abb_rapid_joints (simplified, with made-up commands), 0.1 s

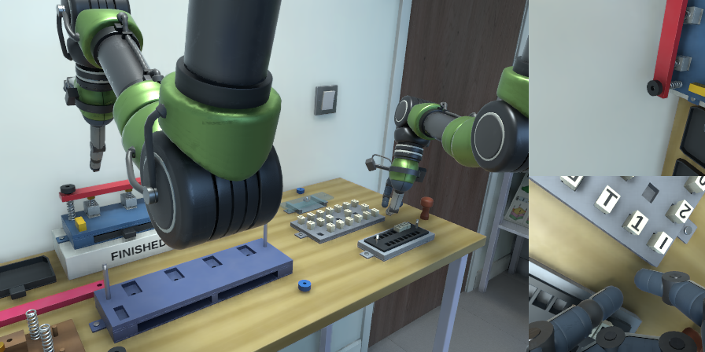R joints 31 2 88 14 -109 18, 440 -404 60, 30 -15 -94, 61 -73 31, 0, tips 0 -4 144, 12 21 146, -12 -22 98. L joints 0 9 113 0 -105 0, 636 221 303, 83 0 -55, -55 0 -83, 126, tips 0 75 145, 12 -74 147, -12 -74 147. Torso joints 842. Base. Camera -135 384 471, 77 -55 -34, -58 -82 2
T_ROB_R: MoveAbsJ [31.0,1.6,88.4,13.6,-108.8,17.8], v10, fine, tool0;
T_ROB_R: g_MoveTo 0.0;
T_ROB_R: Set_thumb [0.0,-4.3,143.5];
T_ROB_R: Set_index [11.5,21.4,146.3];
T_ROB_R: Set_middle [-11.5,-21.6,97.9];
T_ROB_L: MoveAbsJ [0.0,8.7,112.7,-0.1,-104.7,-0.1], v10, fine, tool0;
T_ROB_L: g_MoveTo 126.1;
T_ROB_L: Set_thumb [0.0,75.2,145.4];
T_ROB_L: Set_index [11.5,-74.1,146.5];
T_ROB_L: Set_middle [-11.5,-74.1,146.5];
Set_torso [842.2];
Set_base [0.0,0.0,0.0];

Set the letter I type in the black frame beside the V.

T_ROB_R: MoveAbsJ [28.0,6.3,83.2,-2.0,-110.9,-10.2], v800, fine, tool0;
T_ROB_R: Set_thumb [0.0,-4.0,144.1];
T_ROB_R: Set_index [11.5,21.3,146.4];
T_ROB_R: Set_middle [-11.5,-21.8,98.2];
